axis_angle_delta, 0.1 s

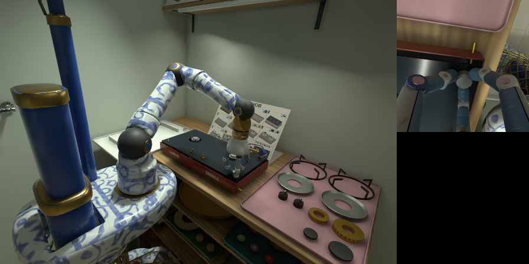R 355 -225 89, 0 0 -100, -93 36 0, 20, tips 0 -17 146, 17 9 146, -15 10 146. Base. Camera -230 -584 527, 66 65 -38, 71 -70 4

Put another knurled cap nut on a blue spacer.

position: 0.1 -0.1 0.1; rotation: 0.00 0.00 -1.00 1.0; gripper: 2.1; thumb: 0.0 -0.1 0.0; index: 0.0 0.1 0.0; middle: -0.2 0.0 0.0
base: 0.0 0.0 0.0
